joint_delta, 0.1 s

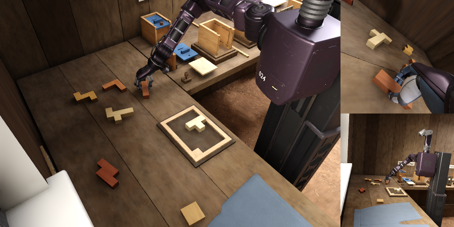R joints 77 86 -119 102 28 -25 74, 402 -434 22, 0 0 -100, 98 -20 0, 23, tips 13 22 104, 20 57 105, 6 57 105, -8 34 53, -18 33 48. Torso joints 709. Base. Camera 608 469 795, -24 -66 -72, -94 35 -1

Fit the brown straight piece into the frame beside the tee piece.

R513513505514530489465485t501515496i499492498m500492497r500500498l501501498
